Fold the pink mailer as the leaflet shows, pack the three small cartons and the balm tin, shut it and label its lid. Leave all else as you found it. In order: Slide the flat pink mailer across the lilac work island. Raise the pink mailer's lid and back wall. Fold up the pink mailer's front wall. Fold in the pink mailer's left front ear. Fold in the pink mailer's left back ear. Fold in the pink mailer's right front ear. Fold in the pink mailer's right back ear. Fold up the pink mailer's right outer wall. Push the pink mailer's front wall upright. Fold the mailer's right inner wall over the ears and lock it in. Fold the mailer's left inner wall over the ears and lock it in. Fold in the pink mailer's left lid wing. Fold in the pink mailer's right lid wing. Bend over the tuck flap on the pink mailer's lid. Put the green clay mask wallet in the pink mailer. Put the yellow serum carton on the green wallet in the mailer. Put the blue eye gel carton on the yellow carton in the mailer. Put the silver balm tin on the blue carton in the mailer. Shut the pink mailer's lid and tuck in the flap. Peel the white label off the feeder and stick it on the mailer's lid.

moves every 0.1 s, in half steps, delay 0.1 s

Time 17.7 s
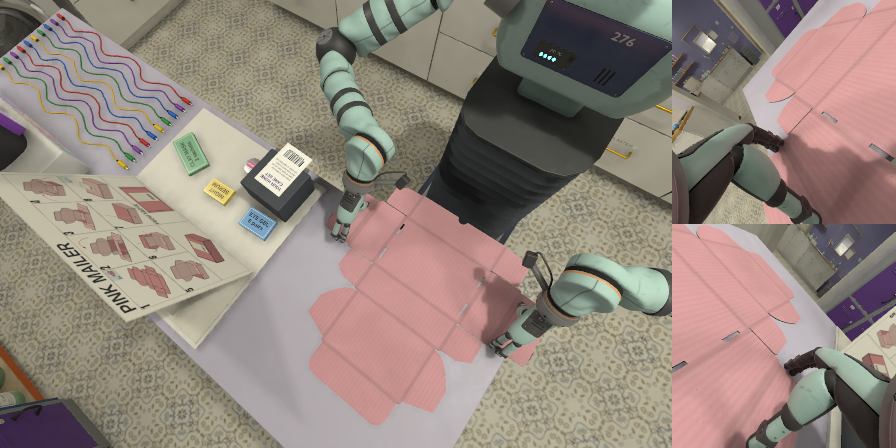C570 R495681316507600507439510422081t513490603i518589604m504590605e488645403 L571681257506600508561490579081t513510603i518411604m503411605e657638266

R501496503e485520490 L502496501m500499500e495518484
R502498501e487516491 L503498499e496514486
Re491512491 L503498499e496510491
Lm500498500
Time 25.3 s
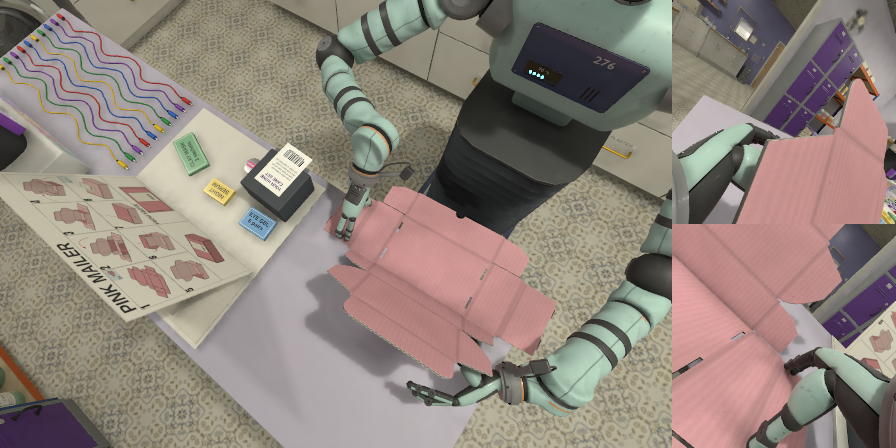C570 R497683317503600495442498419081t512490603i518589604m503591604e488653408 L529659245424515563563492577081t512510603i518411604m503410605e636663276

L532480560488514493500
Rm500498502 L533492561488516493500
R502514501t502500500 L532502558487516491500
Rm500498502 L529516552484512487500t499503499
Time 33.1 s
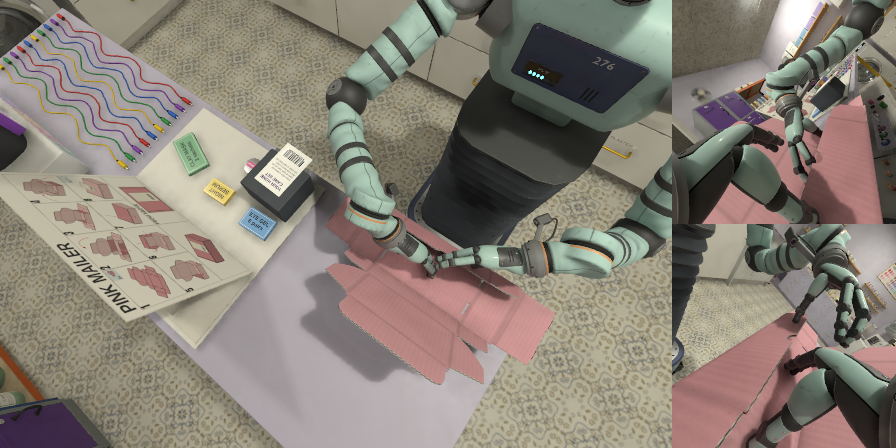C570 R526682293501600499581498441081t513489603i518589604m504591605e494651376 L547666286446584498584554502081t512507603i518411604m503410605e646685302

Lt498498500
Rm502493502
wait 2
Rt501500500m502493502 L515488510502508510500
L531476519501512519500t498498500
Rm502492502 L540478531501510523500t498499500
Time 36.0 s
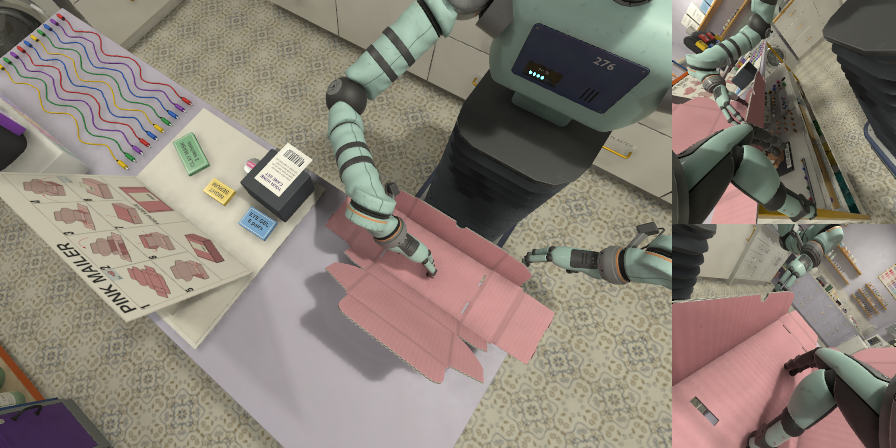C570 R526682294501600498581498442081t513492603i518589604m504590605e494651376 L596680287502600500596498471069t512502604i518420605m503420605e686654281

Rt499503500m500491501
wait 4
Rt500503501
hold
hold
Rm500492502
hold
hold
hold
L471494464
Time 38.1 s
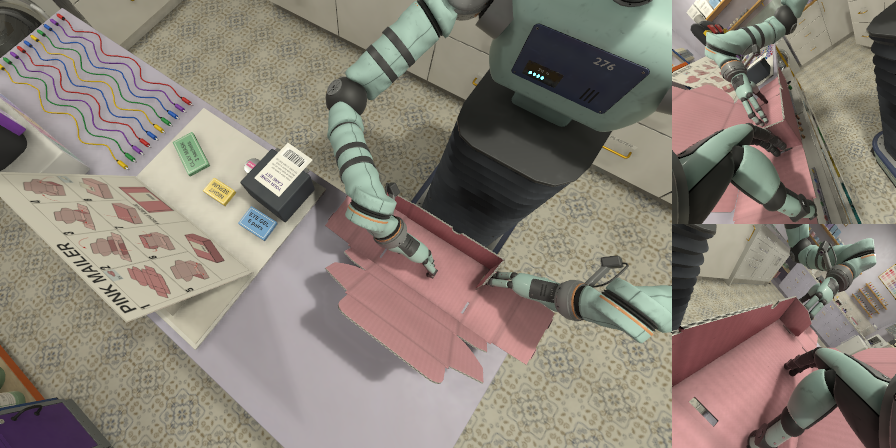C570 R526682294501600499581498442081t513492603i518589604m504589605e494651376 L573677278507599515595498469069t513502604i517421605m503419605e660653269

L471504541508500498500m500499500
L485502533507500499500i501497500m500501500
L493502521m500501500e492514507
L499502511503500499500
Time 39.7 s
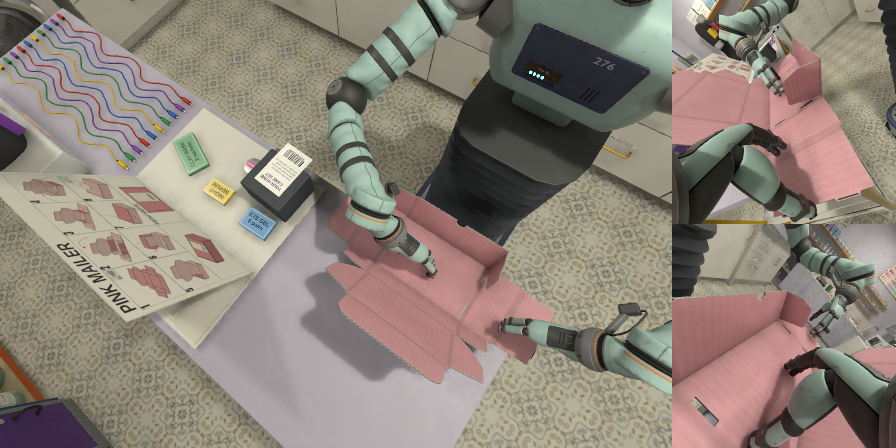C570 R526682294501600499581498442081t513492603i518589604m503589605e494651376 L578679248502600500595498470070t513502604i518419605m503419605e662652269

L462502430
L450502446
Rm500494501 L443500463
L444496495
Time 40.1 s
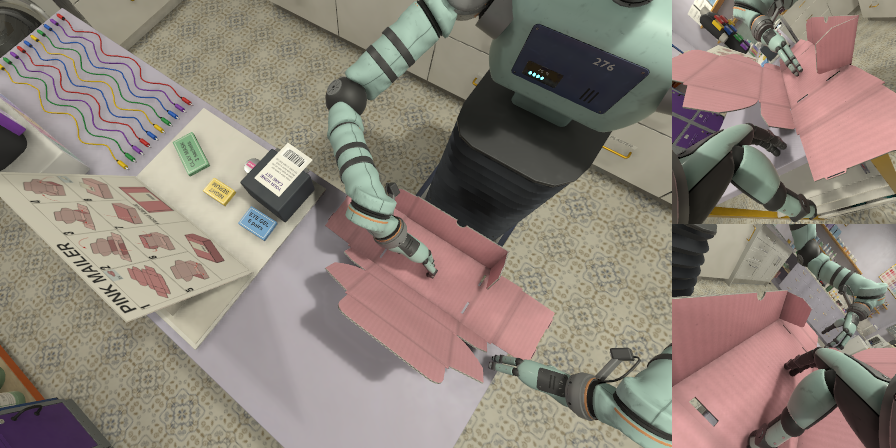C570 R526682294501600499581498442081t513492603i518589604m503589605e494651376 L568680235502600500595498470070t513502604i518419605m503419605e647649266

L453496529
Rm500494502 L482492547503500499500
L511490551505500498500
L525494547500500500500
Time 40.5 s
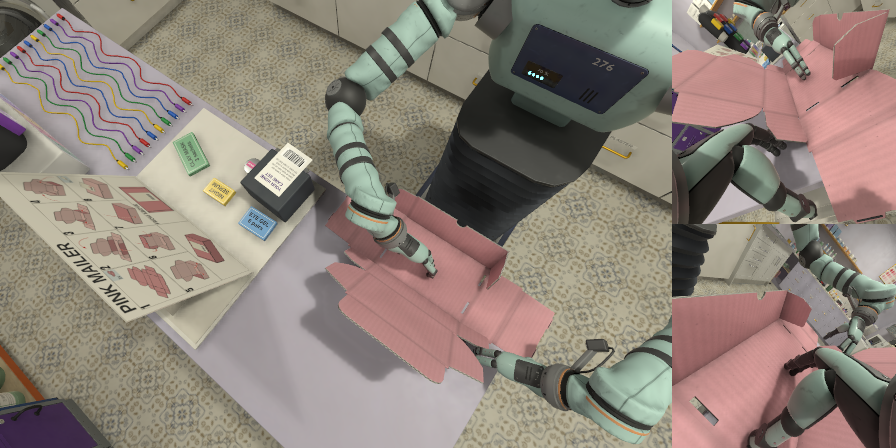C570 R526682294501600499581499442081t513493603i518589604m504590605e494651376 L564678243503600502595498470070t513502604i517419605m503419605e647650266

L525496547495500502500
L519492549489500503500e535518512
L508488552486500504500
Rm499494501 L494488554484500505500
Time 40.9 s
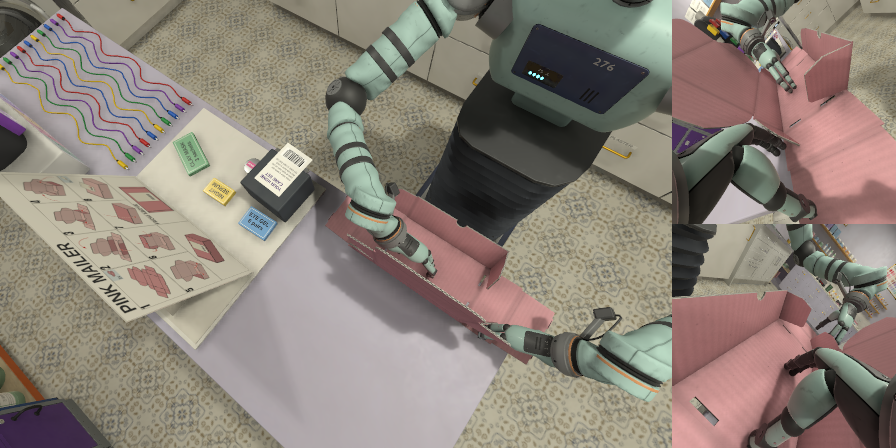C570 R526682294501600499581498442081t513493603i518589604m504590605e494651376 L568677254500600494596498471070t513502604i517419605m503419605e656653268

L481490553484502505500
L469496549484502505500
L460500545484500505500
L454502535484500505500
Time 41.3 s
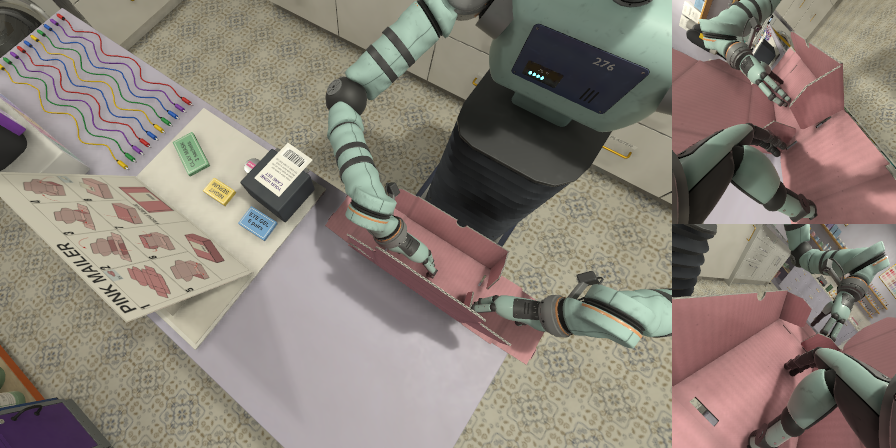C570 R526682294501600499581498442081t513493603i518589604m503589605e494651376 L562677264496598481596498471069t513502604i518419605m503420605e653656270

L456506524486502504500
L467506512492502502500m500498500
L478504502495500502500
L488502501
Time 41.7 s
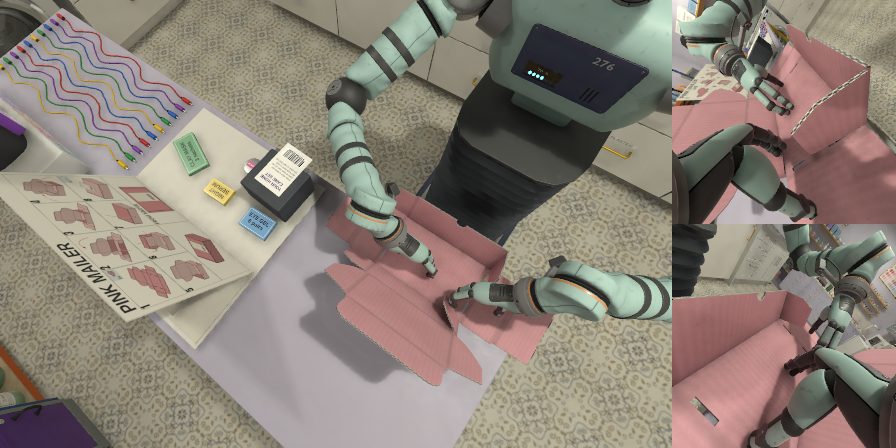C570 R526682294501600499581499442081t513493603i518589604m503590605e494651376 L554678266494596474596498470069t513502604i518419605m503420605e647658271

hold
L500498500m501498499
L505496498e503506504
Rm500494501 L532490492508500498500m500498500
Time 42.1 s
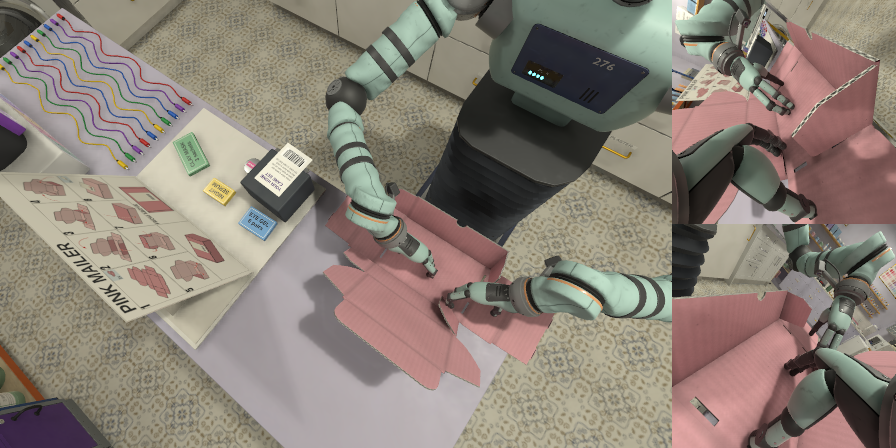C570 R526682294501600499581499442081t513493603i518589604m503590605e494651376 L554678266494596473596498470070t513502604i518419605m504419605e647659271

L558486485514500494500
L568486479516500495500
Rm500494502 L566490478516500495500
L560492480517500493500m500501500
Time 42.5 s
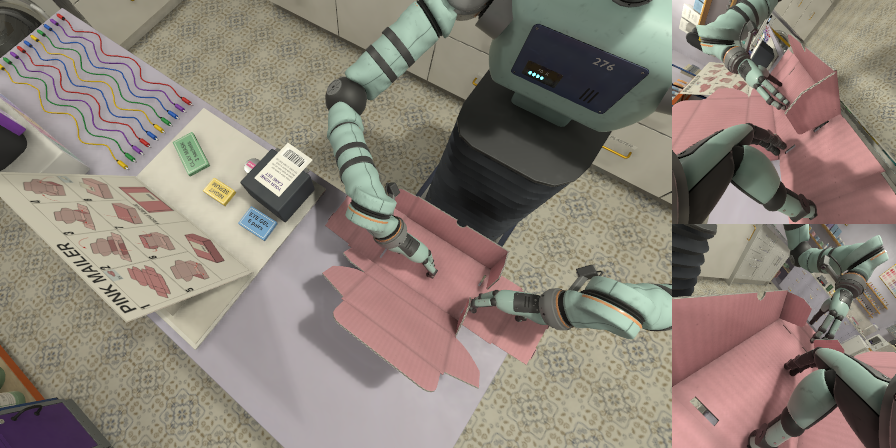C570 R526682294501600499581499442081t513493603i518589604m503590605e494651376 L568676262497599484595498470071t513502604i518419605m504418605e659654270

R495506504t500507503i500497501m500494501 L551486484517500493500t500503500i500497500m500498500
R489492512t500506502i500495501m500494500 L526454494511502497500t500509499i500492499m500492500e512470486
R476476528502502501500m500495500 L498424508505506498500e485458476
R442468562502514501500t500502499i500494500m500496499 L473418524504512497500e461452470
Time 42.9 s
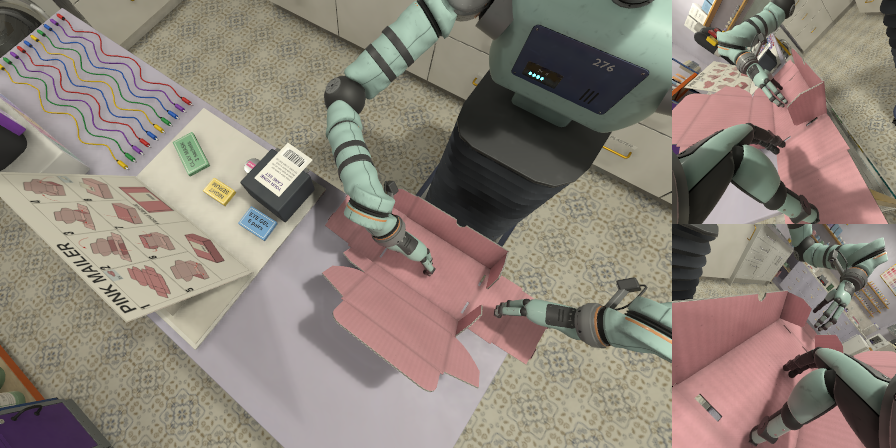C570 R523680296500600500581499441074t513498605i518584605m503585605e492650379 L574667261499600493595499468081t513509604i518412605m503412605e663647267

R412470596502524501500t500504500i500495501m500498500 L460428537504516497500e443460474
R401486617502528501500t500521500i500485501m500492500 L444452550504518500500
R407500627502530501500t500503500i500498500m500498500 L431474554504520500500
R446506627502530501500t500494499i500503499 L426490554504520500500
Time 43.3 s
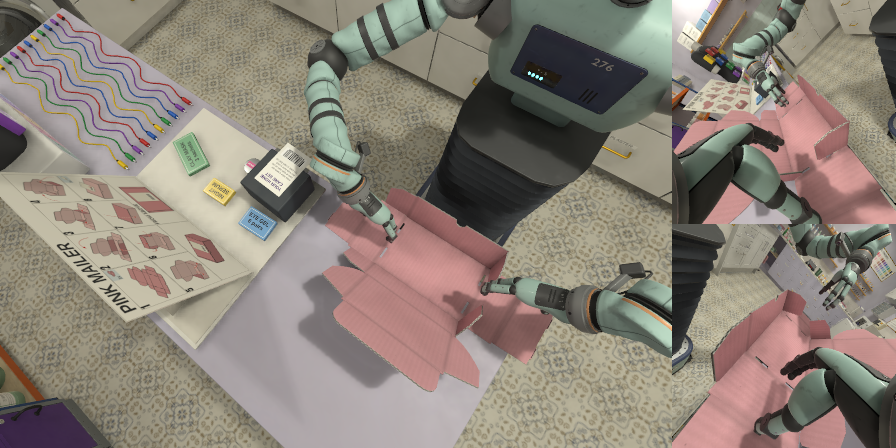C570 R503677320500600500567500426053t513510606i518573606m503579605e484645407 L562656271500600497589499455081t513511603i518411604m503410605e648641262

R493506623502528501500e509480636 L429500553504518500500
R550506624504520502500e520476628 L433518548504518500500
R591506614504512502500e525472611 L441536543504516502500
R590506552 L459558530502510501500
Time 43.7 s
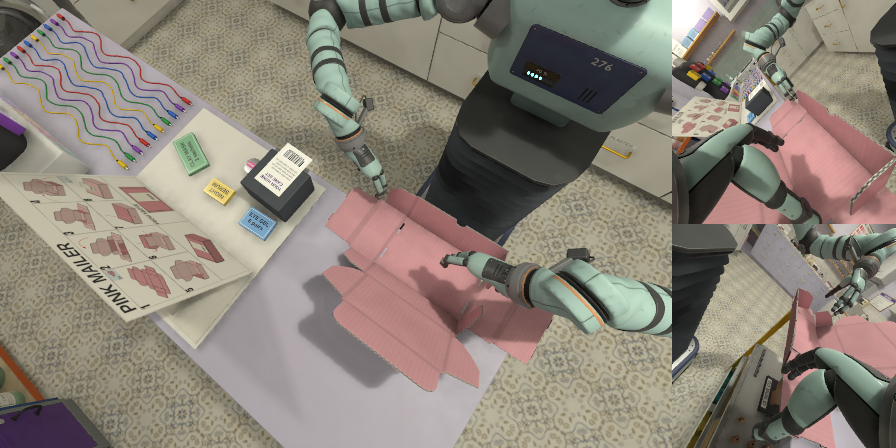C570 R511679346498600501555502416069t513499604i518580605m503581605e487639436 L547660281500600500582500443081t513511603i518411604m503410605e632644265

R569504489t500499500 L478578516
R538502475501500498500 L490590502e498562533
R513500489 L495586497
L499560502
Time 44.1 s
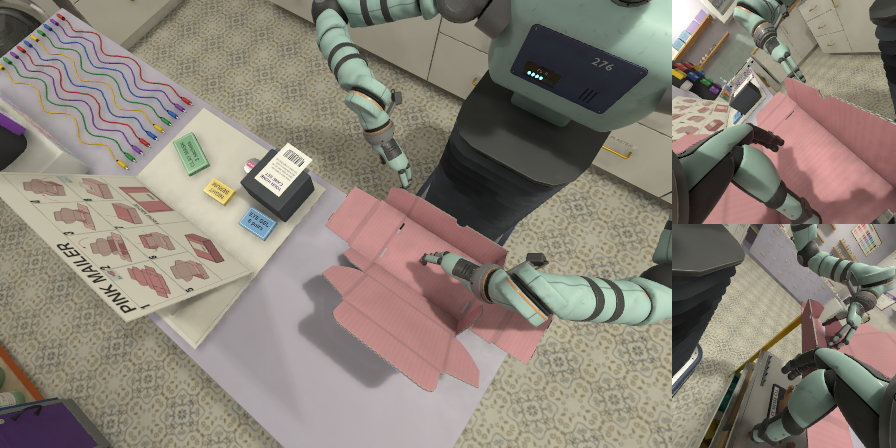C570 R520680344498600502554502416070t513498604i518580605m503581605e487643431 L542679283500600501581500442081t513511603i518411604m503410605e629655272

L503532504
L505514503
hold
R499498497
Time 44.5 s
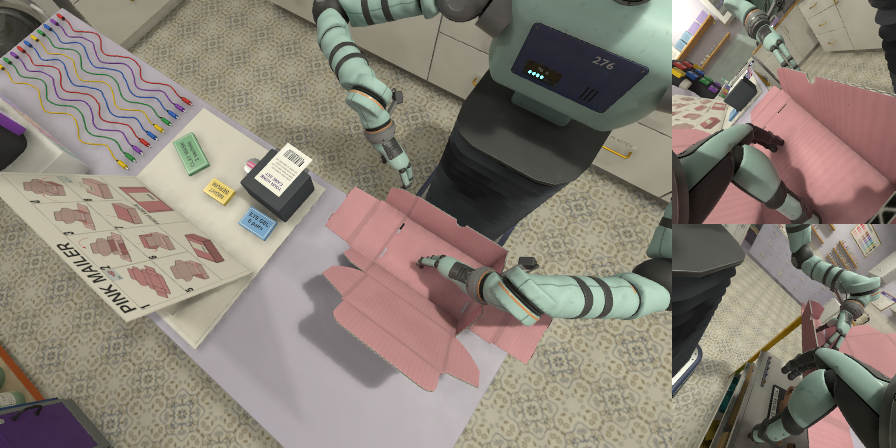C570 R520680344498600501554502416070t513498604i518580605m503581605e487643432 L543682283498600501582502442081t512511603i518411604m502410604e631658273

L500512500t501500500
Lm502501502
hold
hold
R500500500
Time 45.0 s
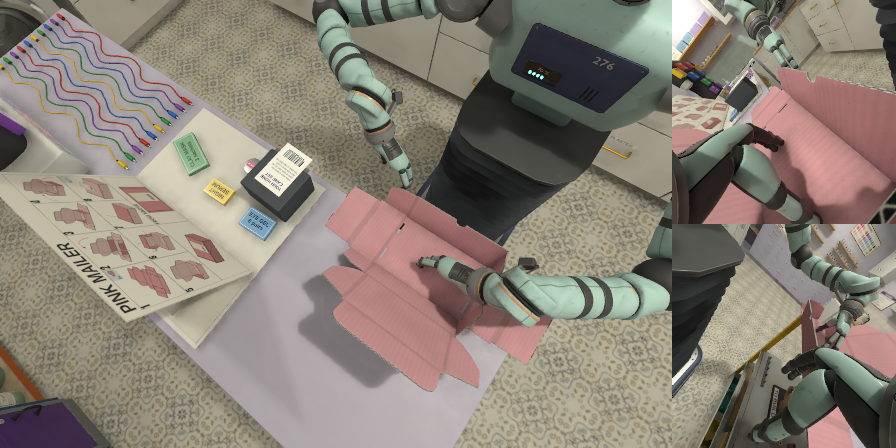C570 R520680344498600501554502416070t513498604i518580605m503581605e487643431 L543682283498600501582503442081t513511603i518411604m503410604e631658273

R498500499
Lt500499500
hold
Lt500498500m502500502
hold
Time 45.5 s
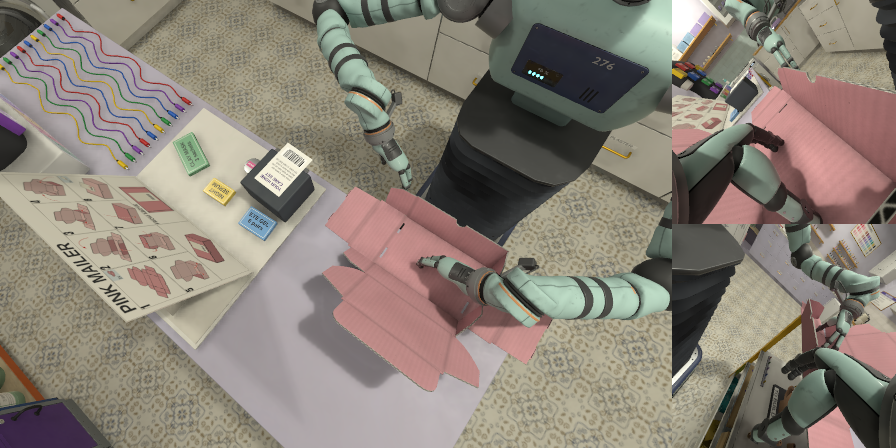C570 R520680344498600501554502416070t513498604i518580605m503581605e487643431 L542682283497600501582503442081t513511603i518411604m503410605e631658273

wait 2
Lt500498500m501501502
Lt500497501
hold
Lt500495502
Lt500495501
Lt500494501
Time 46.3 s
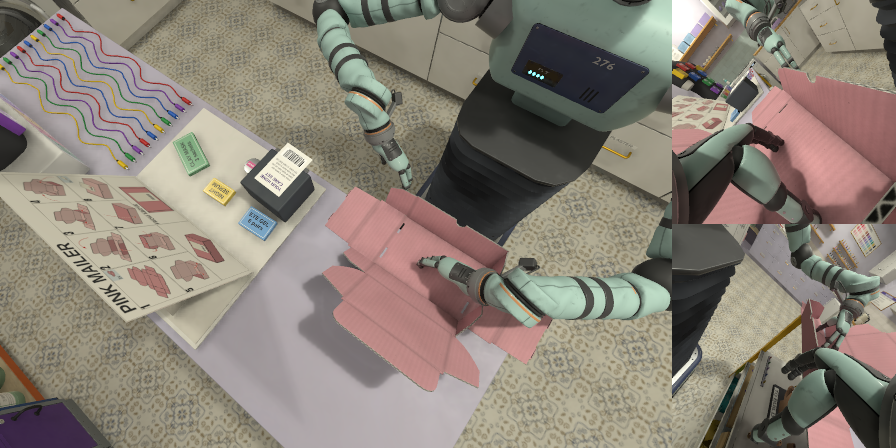C570 R520680344498600501554502416070t513498604i518580605m503581605e487643431 L543682283497600501582503442081t513509603i518411604m503410605e631658273

R484496483
R457492450 Lt500496501
R450488432502500496500 Lt500498500
R464484436505500491500
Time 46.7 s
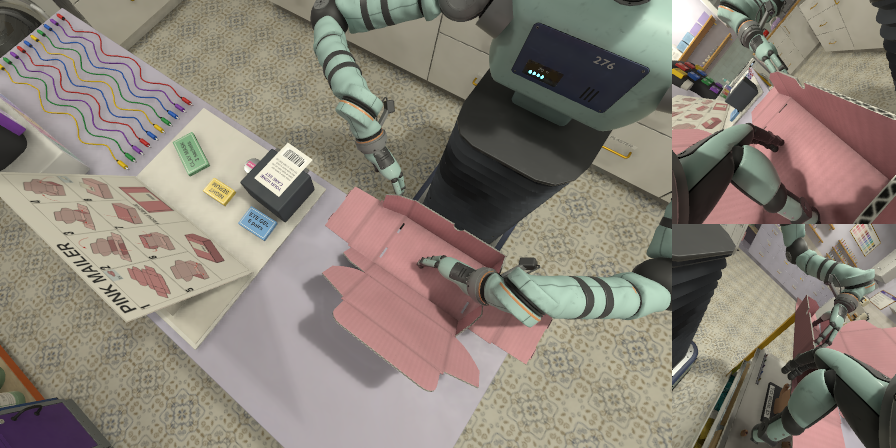C570 R513679335500600502555502416070t513498604i518580605m504580605e485644423 L543682283497600501582503442081t513507603i518411604m503410606e631658273

R487482443506500489500 Lm502501501
R509484448508500489500 Lt500498500
R525490452509500487500
R537496456508500486500m499501500e506516442
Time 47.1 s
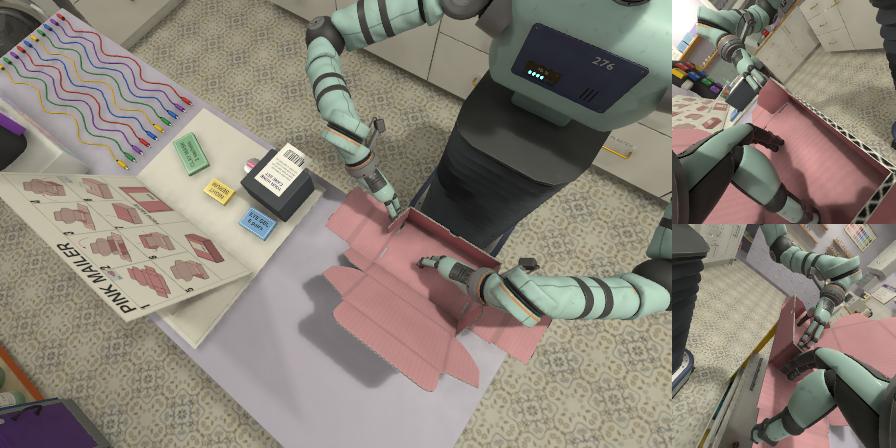C570 R514676323509599509555502417070t513498604i518580605m504580605e483644408 L543682283498600501582503442081t513508603i518411604m504410605e631658273

R543500466506500489500e509520453
R547504480505500491500
R541506490504500493500
R526504498503500495500i501503500 Lm501502501
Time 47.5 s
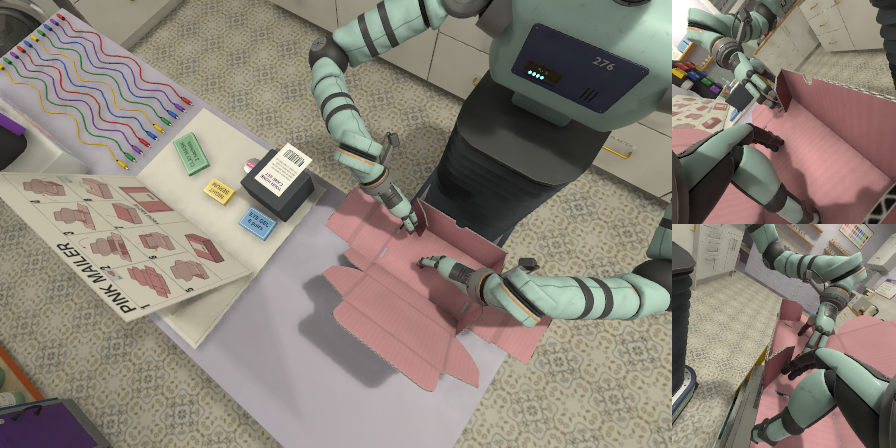C570 R524677318516598513555502417069t513498604i517579605m503581605e485647400 L543682283498600501582502442081t513508603i518411604m504410605e631658273

R513502500m501500500
hold
hold
hold
